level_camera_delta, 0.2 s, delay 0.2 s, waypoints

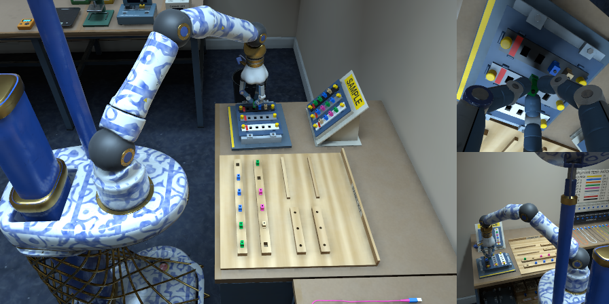R 86 857 1111, 3 100 -1, 100 -3 6, 9, tips 0 -10 147, 12 7 147, -11 7 147. Base. Camera 962, -1 71 70, 100 1 0

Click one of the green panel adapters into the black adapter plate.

R500520518501500500491t500505498i491497496m509496495 B500500500
